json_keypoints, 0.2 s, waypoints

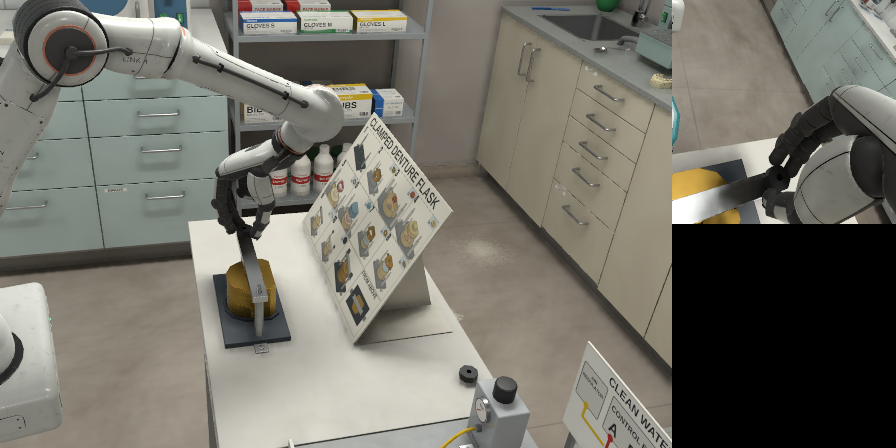R 552 162 129, 0 0 -100, -59 81 0, 25, tips 22 44 176, 34 92 178, 9 89 178, -14 57 94, -30 55 85. Base. Camera 225 -909 824, 37 77 -52, 91 -40 6
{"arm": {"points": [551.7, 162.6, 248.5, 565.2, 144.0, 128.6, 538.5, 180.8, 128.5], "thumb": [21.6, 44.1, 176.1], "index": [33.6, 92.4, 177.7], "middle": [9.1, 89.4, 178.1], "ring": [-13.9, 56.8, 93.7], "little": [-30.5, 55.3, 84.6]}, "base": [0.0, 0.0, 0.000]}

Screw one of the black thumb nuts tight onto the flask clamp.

{"arm": {"points": [550.3, 161.8, 248.5, 556.4, 149.5, 128.6, 544.2, 173.5, 128.5], "thumb": [22.6, 56.1, 173.1], "index": [32.6, 85.4, 176.7], "middle": [8.1, 83.4, 175.1], "ring": [-13.9, 56.8, 90.0], "little": [-29.6, 56.0, 81.0]}, "base": [0.1, 0.1, 0.000]}
